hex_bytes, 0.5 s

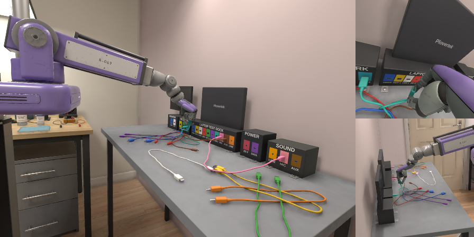R 62 158 952, 0 98 18, 100 1 -4, 0, tips 16 42 122, 15 68 123, 7 33 70, -8 29 64, -17 31 56. Base. Camera 248, 1 14 99, 100 -5 0

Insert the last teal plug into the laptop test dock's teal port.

5C292E79B723817C54FFF7F97B78237FB83B8178008008008047FD7F4800800800800800800
